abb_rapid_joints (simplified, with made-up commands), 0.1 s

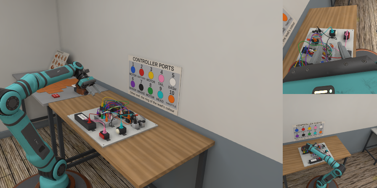R joints -20 -28 119 -52 97 -84, 383 -67 239, 15 -78 -61, -98 -19 0, 50. Base. Camera -463 -1189 725, 72 61 -33, 66 -75 3
MoveAbsJ [-20.2,-28.2,118.6,-51.7,97.1,-84.0], v10, fine, tool0;
g_MoveTo 50.3;
Set_base [0.0,0.0,0.0];

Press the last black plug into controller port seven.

MoveAbsJ [-16.9,-27.6,109.7,-44.1,100.0,-91.2], v400, fine, tool0;
Set_base [-0.1,-0.1,0.0];
